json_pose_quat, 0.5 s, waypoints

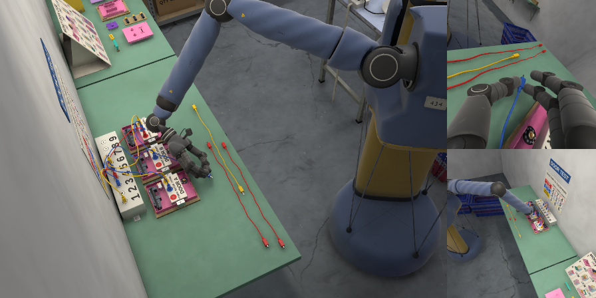R 286 -830 60, 46 76 -45, 86 -25 45, 9, tips 0 -12 174, 15 26 178, -15 13 177. Base. Camera 1211 -521 1375, -61 -15 -78, -14 99 -8
{"arm": {"position": [0.286, -0.830, 0.060], "rotation": [0.130, -0.606, -0.599, -0.506], "gripper": 0.009, "thumb": [0.000, -0.012, 0.174], "index": [0.015, 0.026, 0.178], "middle": [-0.015, 0.013, 0.177]}, "base": [0.000, 0.000, 0.000]}

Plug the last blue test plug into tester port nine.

{"arm": {"position": [0.255, -0.935, 0.138], "rotation": [0.038, -0.529, -0.789, -0.311], "gripper": 0.000, "thumb": [0.000, 0.001, 0.168], "middle": [-0.015, -0.005, 0.169]}, "base": [0.000, 0.000, -0.001]}
